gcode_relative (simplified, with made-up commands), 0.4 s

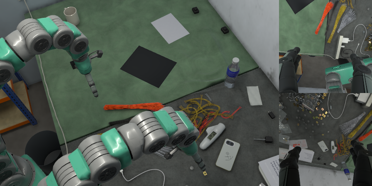R 581 -308 1097, 14 -3 -99, 10 99 -1, 126, tips 0 -75 146, 12 74 147, -12 74 147. L 524 161 1162, -1 0 -100, -34 -94 0, 126, tips 0 75 145, 12 -74 147, -12 -74 147. Camera 233 -552 2180, 32 43 -85, 71 -70 -9

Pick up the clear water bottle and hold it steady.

T1 G91 G1 X69.7 Y32.6 Z-49.2 A-2.4 B-11.3 C1.6 S126.1
T2 G91 G1 X33.3 Y-13.9 Z-20.0 A-0.2 B-0.3 C-16.6 S126.1
